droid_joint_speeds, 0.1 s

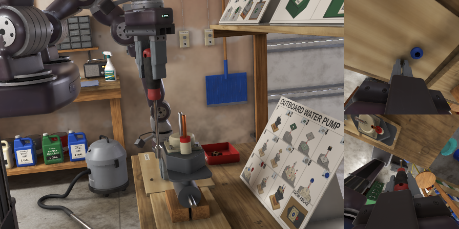R joints 23 6 8 124 0 42 -58, 331 -305 432, -1 0 -100, 58 -82 -1, 32. L joints -6 53 72 44 1 10 20, 384 157 26, 1 0 -100, 27 -96 0, 9. Torso joints 989. Base. Camera 267 -1110 533, 12 97 -23, 99 -14 -7

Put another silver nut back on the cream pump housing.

[0.01, -0.01, 0.00, 0.01, 0.00, -0.01, -0.01, 0.76, 0.00, -0.55, 0.18, 0.35, -0.01, 0.02, 0.01, 1.00, 0.001, 0.000, 0.000, 0.00]
